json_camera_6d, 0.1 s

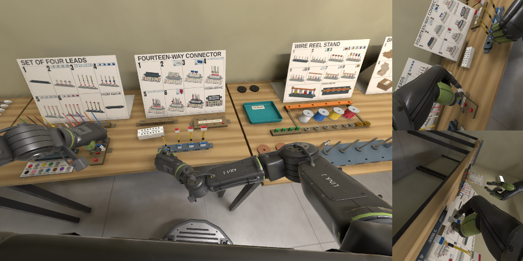R -120 88 649, -10 -51 86, -99 9 -6, 1, tips 15 35 124, 16 57 126, 6 45 63, -10 43 56, -22 42 51. L -336 56 556, -22 49 84, -47 70 -53, 1, tips 15 -35 125, 16 -56 126, 7 -45 64, -10 -42 58, -22 -41 52. Base. Head 3 53. Camera 1421, 0 -61 -80
{"right": {"position": [-0.120, 0.088, 0.649], "rotation": [0.046, 0.857, 0.514, -0.994, 0.092, -0.064], "gripper": 0.001, "thumb": [0.015, 0.035, 0.124], "index": [0.016, 0.057, 0.126], "middle": [0.006, 0.045, 0.063], "ring": [-0.010, 0.043, 0.056], "little": [-0.022, 0.042, 0.051]}, "left": {"position": [-0.336, 0.056, 0.556], "rotation": [0.854, 0.515, -0.078, -0.472, 0.702, -0.534], "gripper": 0.001, "thumb": [0.015, -0.035, 0.125], "index": [0.016, -0.056, 0.126], "middle": [0.007, -0.045, 0.064], "ring": [-0.010, -0.042, 0.058], "little": [-0.022, -0.041, 0.052]}, "base": [0.000, 0.000, 0.000], "head": [0.052, 0.919]}

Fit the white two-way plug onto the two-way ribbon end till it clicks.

{"right": {"position": [-0.119, 0.098, 0.639], "rotation": [0.046, 0.857, 0.513, -0.994, 0.091, -0.063], "gripper": 0.000, "thumb": [0.016, 0.046, 0.121], "index": [0.018, 0.045, 0.121], "middle": [0.006, 0.045, 0.063], "ring": [-0.010, 0.043, 0.055], "little": [-0.021, 0.041, 0.051]}, "left": {"position": [-0.336, 0.056, 0.556], "rotation": [0.854, 0.515, -0.079, -0.472, 0.701, -0.534], "gripper": 0.001, "thumb": [0.016, -0.044, 0.122], "index": [0.017, -0.047, 0.123], "middle": [0.007, -0.045, 0.064], "ring": [-0.011, -0.042, 0.057], "little": [-0.021, -0.040, 0.053]}, "base": [0.000, 0.000, 0.000], "head": [0.051, 0.919]}
